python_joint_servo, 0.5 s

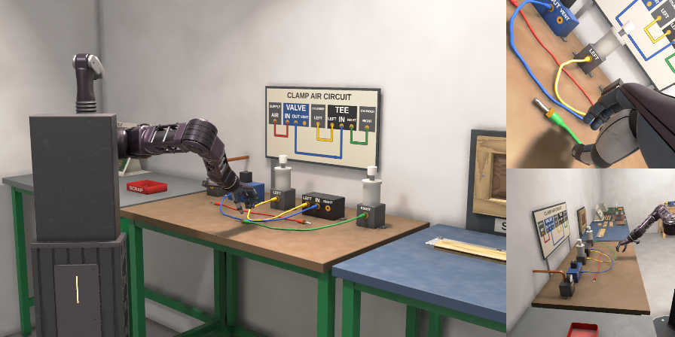R joints 76 142 -114 135 9 -31 77, 165 -508 70, 12 -24 -96, 80 -55 24, 27, tips 12 19 105, 18 59 105, 3 59 106, -10 60 102, -24 61 92. Torso joints 686. Base. Camera -1893 -471 549, 99 -3 -16, -3 -100 0
arm.servo_j([1.320, 2.483, -1.986, 2.349, 0.162, -0.540, 1.347])
arm.gripper.move(0.027)
arm.move_thumb(0.012, 0.019, 0.105)
arm.move_index(0.018, 0.059, 0.105)
arm.move_middle(0.003, 0.059, 0.106)
arm.move_ring(-0.010, 0.060, 0.102)
arm.move_little(-0.024, 0.061, 0.092)
torso.move(0.686)
base.move(0.000, 0.000, 0.000)

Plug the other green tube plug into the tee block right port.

arm.servo_j([1.083, 2.179, -1.867, 2.103, 0.499, -0.395, 1.373])
